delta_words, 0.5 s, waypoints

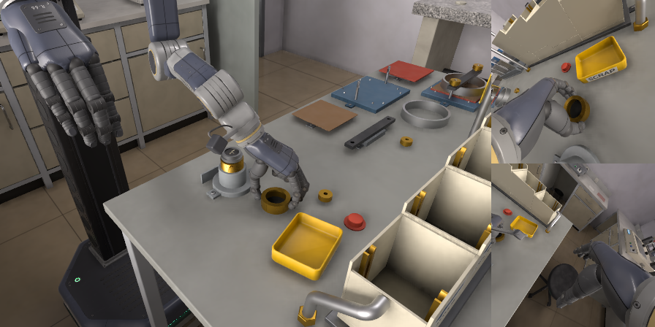R -206 222 419, 0 100 0, 70 0 -71, 96, tips 15 -12 123, 21 106 124, 4 106 125, -13 107 122, -28 104 102. L 54 486 550, 0 100 1, -96 0 27, 56, tips 15 -11 124, 24 -82 125, 6 -82 125, -10 -43 56, -22 -42 51. Base. Camera 506, -1 59 81, 100 1 0

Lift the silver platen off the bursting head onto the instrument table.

R right 0 L down 2 away 1 tipaway 0 open 9t500504500i500496500m500496500r500502507l501502506 B500500500
